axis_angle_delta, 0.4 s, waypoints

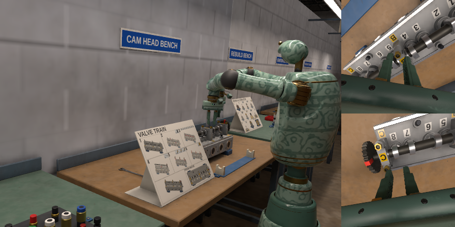R 487 -104 229, 0 0 -100, 28 96 0, 22. L 481 76 216, 0 0 -100, 91 42 0, 22. Base. Camera 120 1770 534, 33 -93 -16, -94 -35 6

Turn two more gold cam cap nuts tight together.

right position: -0.8 -2.7 -1.4; rotation: 0.00 -0.01 1.00 21.2
left position: 0.0 0.0 -0.1; rotation: 0.81 0.38 -0.45 0.1
base: 0.0 0.0 0.0
